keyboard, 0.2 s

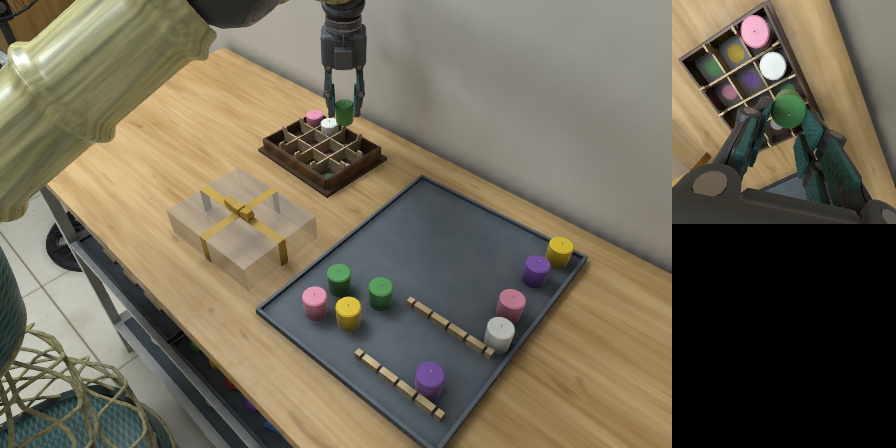R 0 546 911, -1 100 -1, 100 1 -2, 36. Base. Camera 675, -2 69 72, 100 3 0

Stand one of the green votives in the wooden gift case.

> a1 f10 w3 x36
